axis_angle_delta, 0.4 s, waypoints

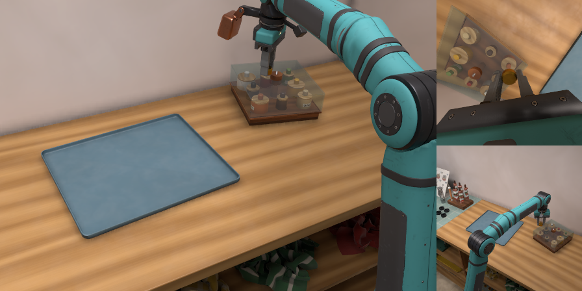R 776 145 172, 0 0 -100, -84 55 0, 31. Base. Camera -353 460 748, 80 -13 -59, -13 -99 4

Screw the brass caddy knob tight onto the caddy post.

position: 7.5 -4.8 -0.5; rotation: -0.01 -0.01 1.00 14.5; gripper: 2.1
base: 0.0 0.0 0.0
